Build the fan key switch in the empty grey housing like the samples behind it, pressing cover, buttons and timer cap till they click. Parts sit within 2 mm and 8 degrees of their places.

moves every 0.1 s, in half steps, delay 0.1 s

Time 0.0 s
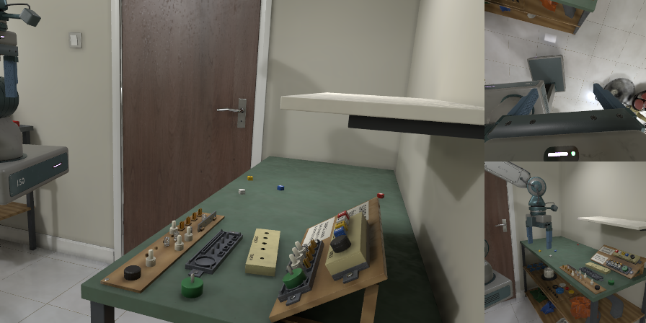C512 R378515439500600500500500400110e316426495

hold
B504500501
B515500503
B530500506
B544500509
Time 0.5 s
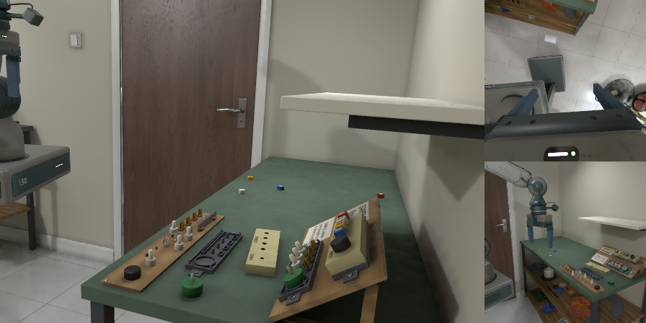C512 R381515439501600500500500400110e318426495

B555501512
B562501513
B565501513
B563501511
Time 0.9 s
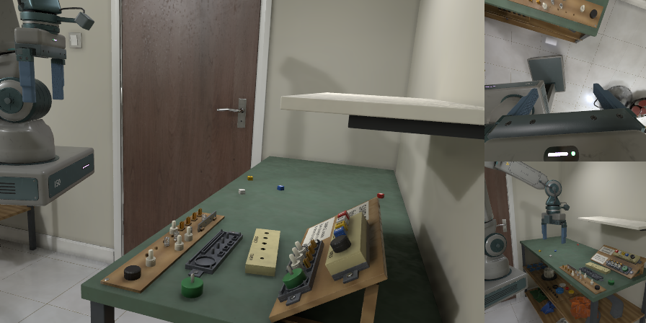C512 R406515442501600500504500400110e339426495

B557501511
B548501510
B535500506
B521500503
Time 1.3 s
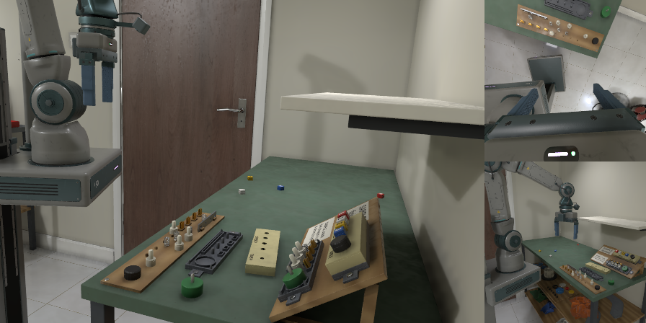C512 R432515445500600500507500400110e366426497

hold
hold
hold
hold
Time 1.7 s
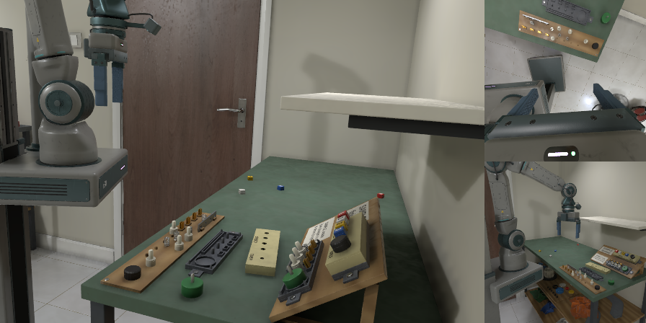C512 R433515445500600500507500400110e368426497

hold
hold
hold
R514502507500496500460
R529508517500490500460
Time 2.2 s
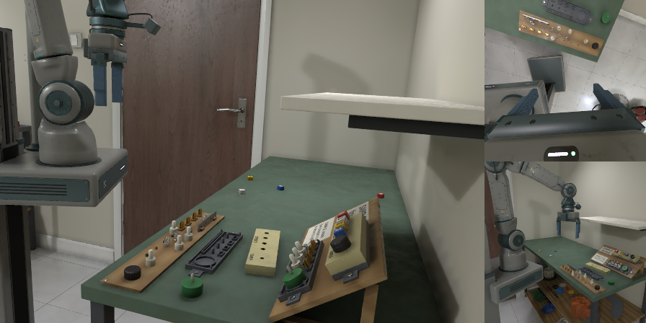C512 R433515445500600500507500400110e368426497

R554522530500480500460
R571540541500470500460
R584558547500460500463
R585568550500454500500
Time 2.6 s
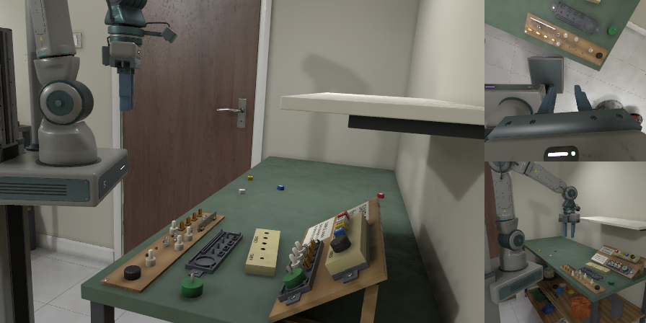C512 R443519451500600500520500402030e376425497

R581576548500450500500
R578580545500446500500
R576584541501444498500
R572588539499444497500
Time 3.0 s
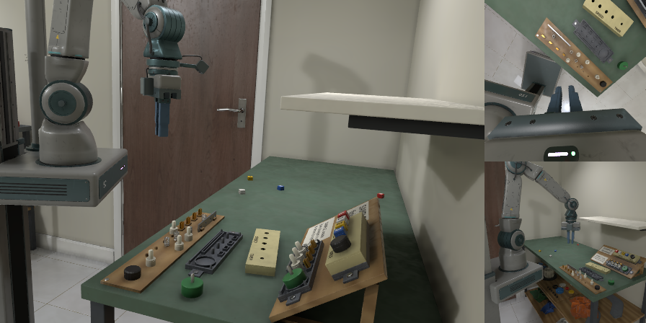C512 R461536462499600500556500417013e405427503

R566590538499446497500
R564594537500446500500
R561598534500448500500
R557600529501452498500
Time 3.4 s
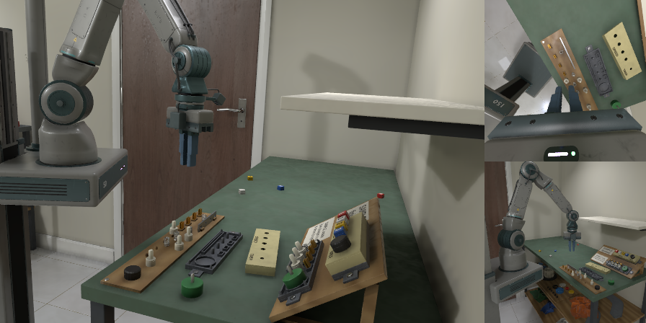C512 R473552469500600500580500440013e421432505

R542594524501460498500
R530582515501470498500
R518560509499480497500
R509538505499490497500
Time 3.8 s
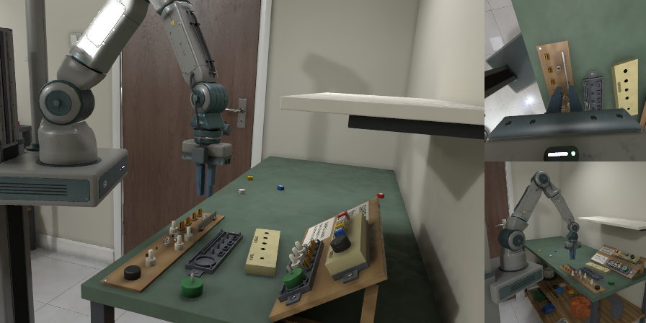C512 R482572474500600500594500465013e438442503

R502518501
R500506500500498500500
hold
hold
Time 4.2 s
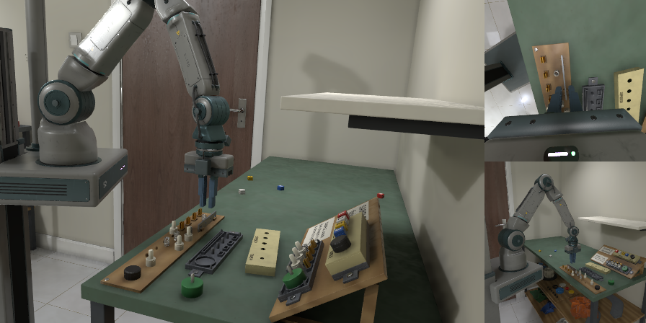C512 R483577475500600500595499469013e442445502

hold
R499514502
R500528504
R500538504
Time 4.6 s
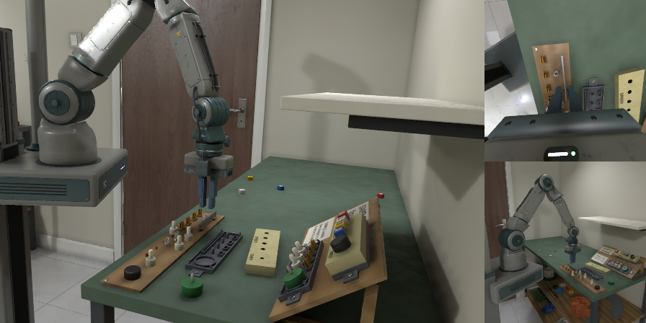C512 R483580475500600500595500469013e443446501

R500536500e524522492
R498530499e520518492
R500522500e514514494
Re507506495
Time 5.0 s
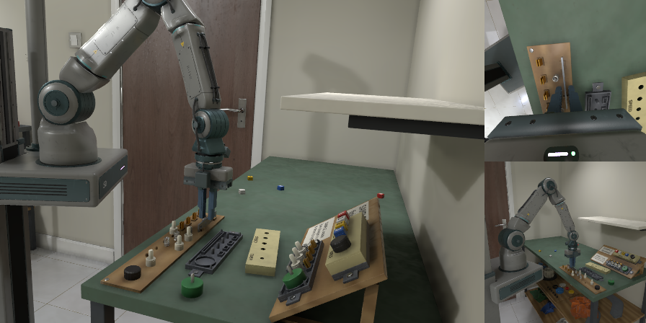C512 R483585475500600500595500469013e447449500

R500504500
hold
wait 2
R500500500501500498487
hold
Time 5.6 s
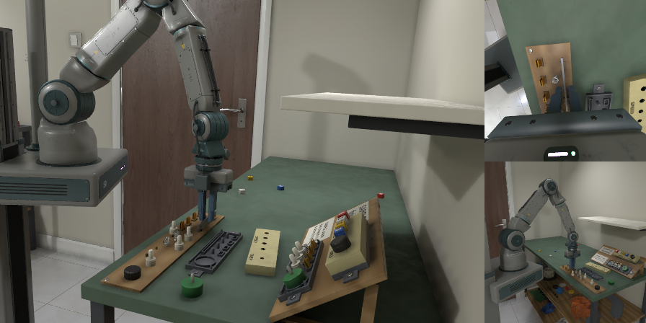C512 R483586475500600500595500469013e448450499

hold
hold
R500492500
R500478500
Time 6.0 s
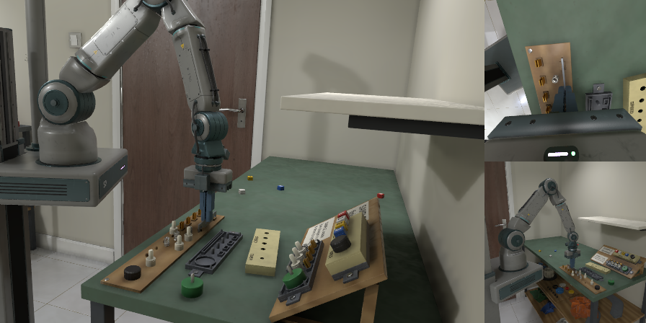C512 R483586475501600500595499469002e448450499

R500462500
R500450500
R504448484e472478515
R508456459
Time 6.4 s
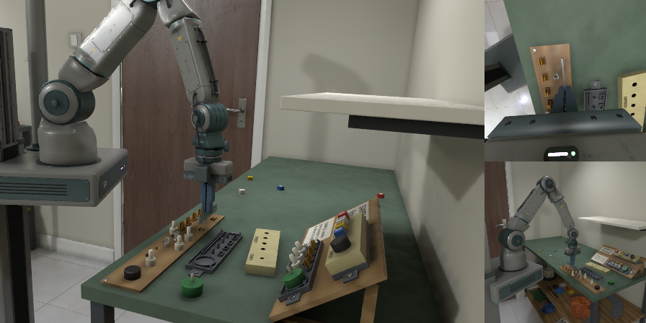C512 R483580475501600500595499470002e443446501

R515472427
R521486398499500502500
R522502390
R518516404
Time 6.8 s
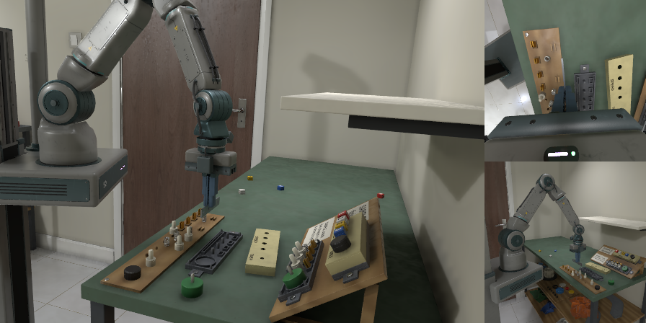C512 R486573462501600500595499470002e442445497

R511528434
R506540467
R503546490
R501540498
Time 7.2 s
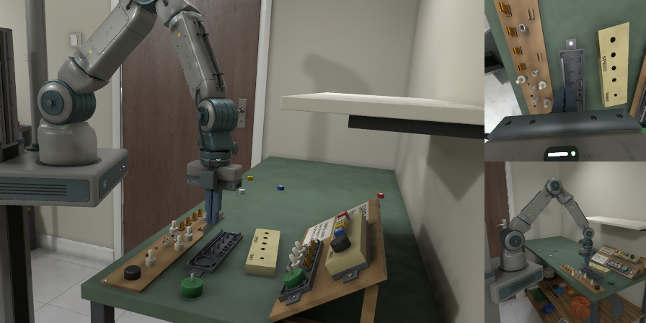C512 R488578448501600500595500469002e448452487

R501526498e517516497
Re510508503
hold
hold
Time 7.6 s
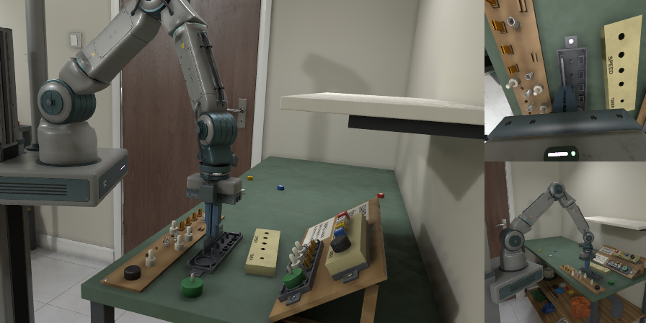C512 R489585448501600500595499470002e451455486

hold
hold
R499502502
R501504503500502500500
R501508503
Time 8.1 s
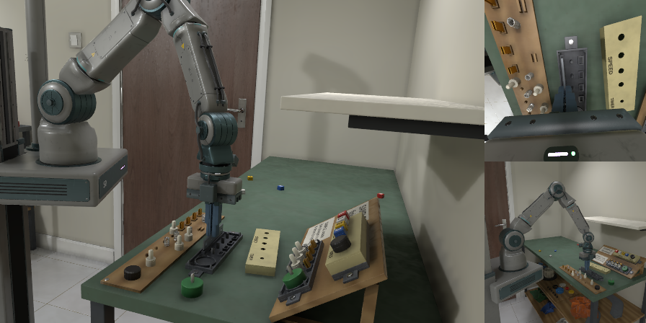C512 R489584448501600500595499470002e451455486

R500508500
R500510500
R500512500
R502508501
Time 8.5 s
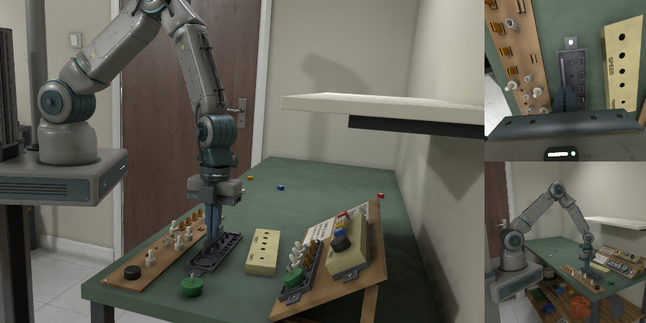C512 R489586448501600500595499469002e452456485

hold
hold
R500500500500500500512
hold
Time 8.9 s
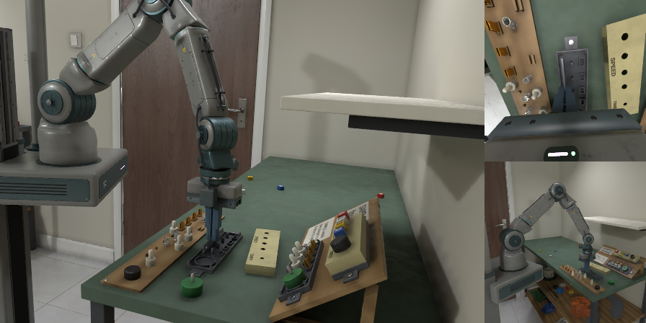C512 R489587448501600500595499469002e452457485

hold
hold
R500498500
R500482500
R497466501
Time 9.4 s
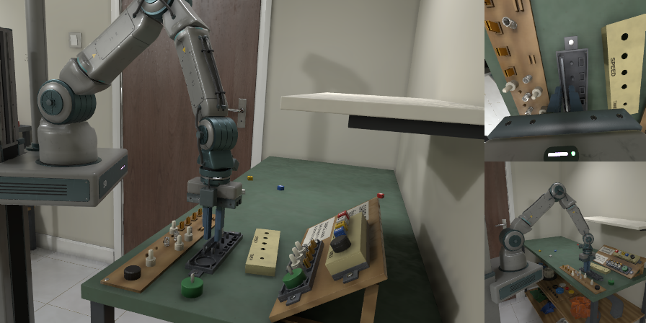C512 R489587448501600500595499469014e452457485

R492454507
R480456517
R453464543
R429478569
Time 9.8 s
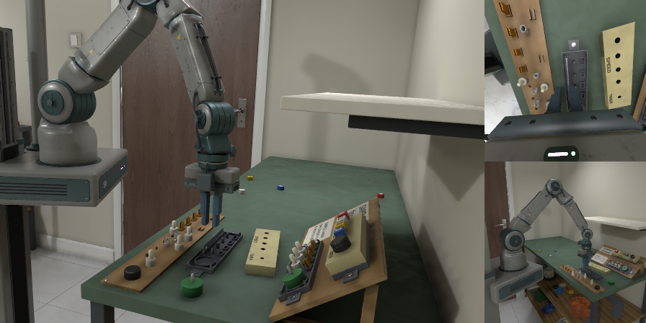C512 R486578450501600500595499469014e447451488

R419494580
R427510573503498499500
R450520549
R471522526502500501500
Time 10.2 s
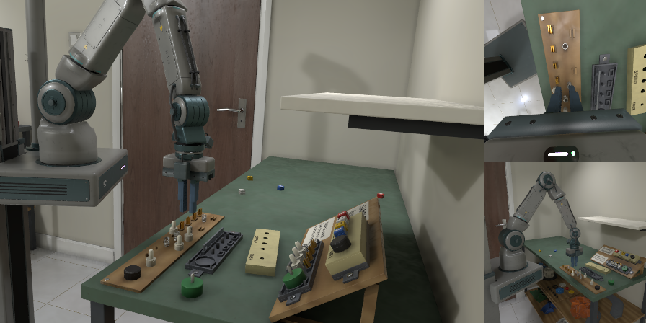C512 R471578465501600500595499469014e438443493

R488516510
hold
hold
hold
R501514498
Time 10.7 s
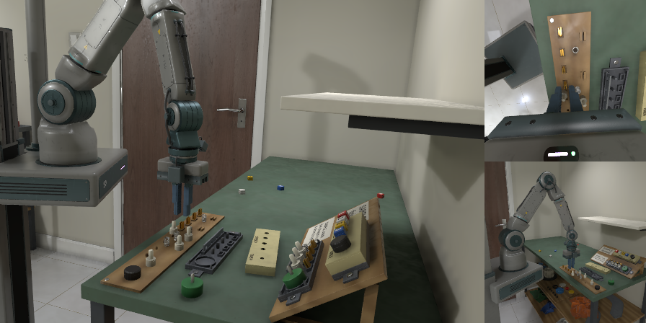C512 R469580467501600501595499469014e438443493

R501528498
R500532500
R500526500e519516494
R500514500e512510499
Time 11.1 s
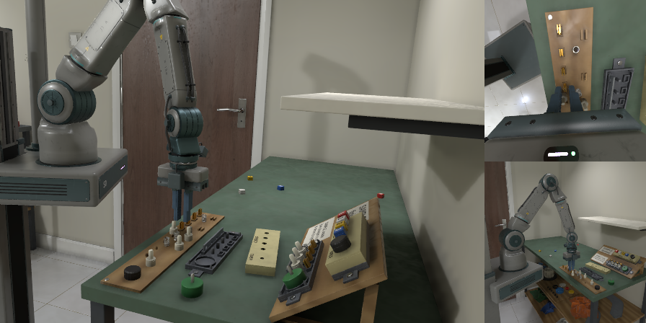C512 R469585466501600501595500469014e442446490

R500506500
hold
hold
hold
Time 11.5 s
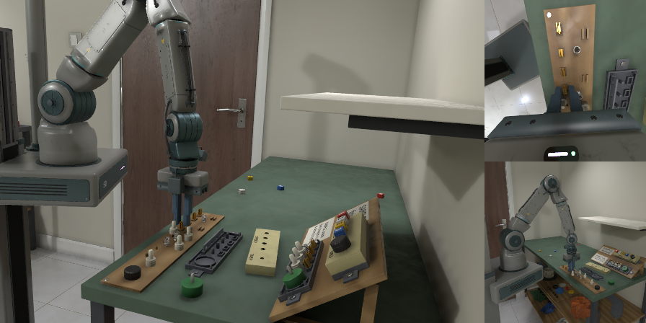C512 R469586466501600501595499469014e443447490

R500500500500500500486
hold
hold
hold
R500492500
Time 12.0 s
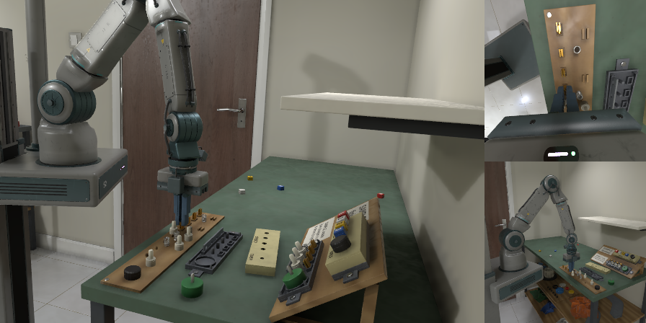C512 R469586466501600501595499469005e443447490

R500476500
R500460500
R502450501
R518450496
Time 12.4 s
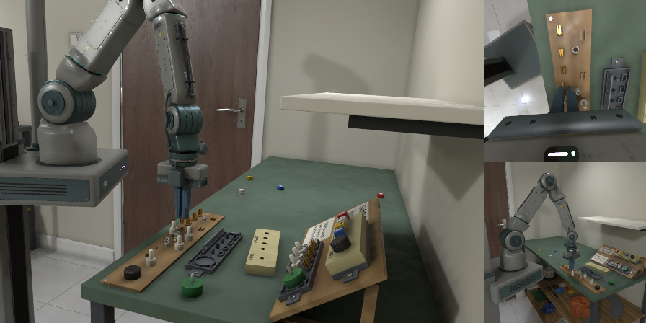C512 R469581466501600501595499469005e440444492

R545460487
R580474476
R609488468
R618502466e562550498
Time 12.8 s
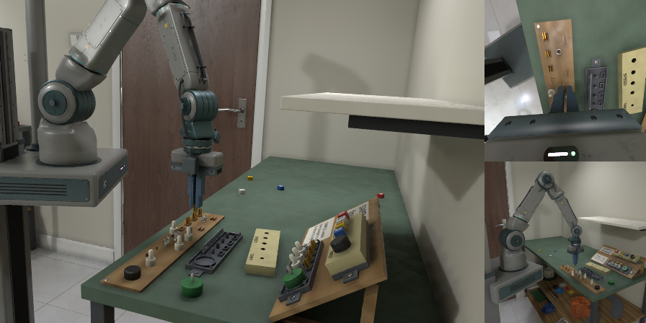C512 R483573463500600501595500469005e441445496

R611516467e566556493
R584530476e557554489
R550542485e543544486
R522546493
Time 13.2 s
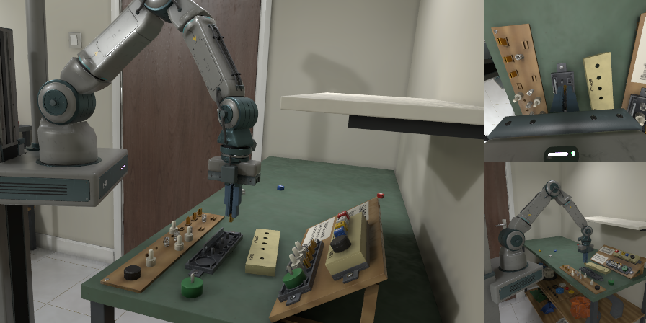C512 R500579458500600501595500469005e453455494

R506540496
R500528500
hold
hold
